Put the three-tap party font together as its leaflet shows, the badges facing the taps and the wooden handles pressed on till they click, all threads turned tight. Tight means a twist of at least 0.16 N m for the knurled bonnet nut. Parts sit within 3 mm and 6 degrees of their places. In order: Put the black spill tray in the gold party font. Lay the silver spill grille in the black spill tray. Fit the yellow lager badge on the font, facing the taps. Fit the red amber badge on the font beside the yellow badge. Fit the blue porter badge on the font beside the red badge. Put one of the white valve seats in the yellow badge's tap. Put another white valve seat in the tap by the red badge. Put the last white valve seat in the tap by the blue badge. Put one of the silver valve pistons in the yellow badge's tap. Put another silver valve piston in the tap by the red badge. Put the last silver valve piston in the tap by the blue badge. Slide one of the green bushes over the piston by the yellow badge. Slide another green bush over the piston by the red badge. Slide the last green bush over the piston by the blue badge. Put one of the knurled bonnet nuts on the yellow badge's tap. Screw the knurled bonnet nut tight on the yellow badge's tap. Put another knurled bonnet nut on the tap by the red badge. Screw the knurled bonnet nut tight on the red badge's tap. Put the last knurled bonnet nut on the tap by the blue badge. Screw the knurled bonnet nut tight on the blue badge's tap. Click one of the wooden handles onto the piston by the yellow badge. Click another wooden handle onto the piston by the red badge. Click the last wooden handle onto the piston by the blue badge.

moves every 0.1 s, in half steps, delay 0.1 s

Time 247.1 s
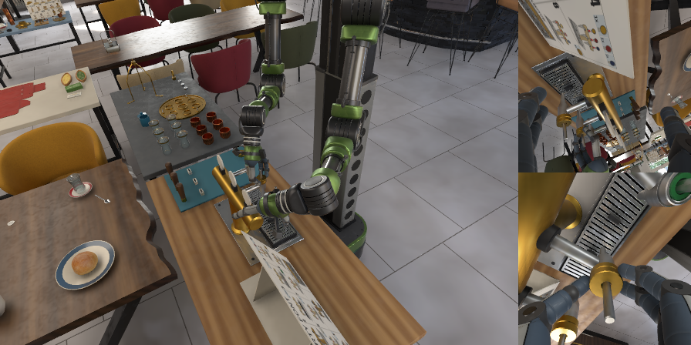C541 R482704470515599497539496592029t500477644i512523646m488523646e499662571 L484681401463584540407465489126t500575646i512426647m488426647e552653461

R500496504497538499500i500483495
R502496504498542501500
R502496504498544501500
R501496502500544500500
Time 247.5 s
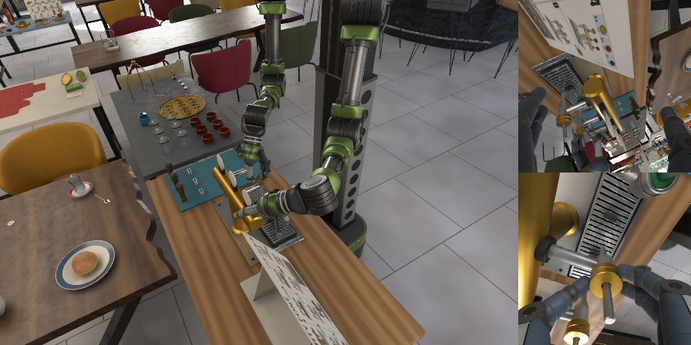C541 R482704470514599494557497582028t500477644i512521646m488523646e500662572 L484681402463584540407465489126t500575646i512426647m488426647e552653461

R503498501500546500500
R504498500500546500500t500519493i500487496
R504498500500546500500
R504498500500546500500
